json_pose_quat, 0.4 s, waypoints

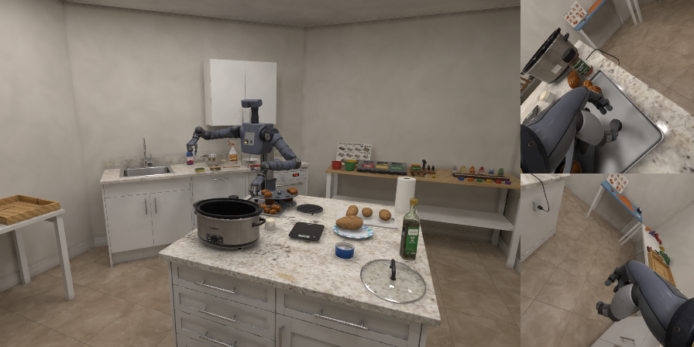R 520 -291 288, 0 -1 -100, 97 26 0, 22, tips 15 21 124, 15 73 126, 7 43 74, -10 40 66, -21 39 59. L 471 433 64, 0 0 -100, -99 -17 0, 36, tips 15 -21 124, 23 -72 126, 6 -73 125, -10 -40 66, -21 -39 59. Base. Camera 1972 1981 715, -69 -69 -22, -71 71 0
{"right": {"position": [0.520, -0.291, 0.288], "rotation": [0.001, 0.609, 0.793, -0.003], "gripper": 0.022, "thumb": [0.015, 0.021, 0.124], "index": [0.015, 0.073, 0.126], "middle": [0.007, 0.043, 0.074], "ring": [-0.010, 0.040, 0.066], "little": [-0.021, 0.039, 0.059]}, "left": {"position": [0.471, 0.433, 0.064], "rotation": [0.001, -0.765, 0.644, -0.001], "gripper": 0.036, "thumb": [0.015, -0.021, 0.124], "index": [0.023, -0.072, 0.126], "middle": [0.006, -0.073, 0.125], "ring": [-0.010, -0.040, 0.066], "little": [-0.021, -0.039, 0.059]}, "base": [0.000, 0.000, 0.000]}

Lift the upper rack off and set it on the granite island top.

{"right": {"rotation": [0.001, 0.605, 0.796, -0.003], "middle": [0.007, 0.043, 0.075], "little": [-0.022, 0.039, 0.059]}, "left": {"position": [0.471, 0.433, 0.083], "rotation": [0.001, -0.765, 0.644, 0.000], "gripper": 0.035, "thumb": [0.014, -0.021, 0.124], "index": [0.023, -0.072, 0.125], "middle": [0.006, -0.073, 0.126], "ring": [-0.010, -0.040, 0.065], "little": [-0.021, -0.039, 0.060]}}
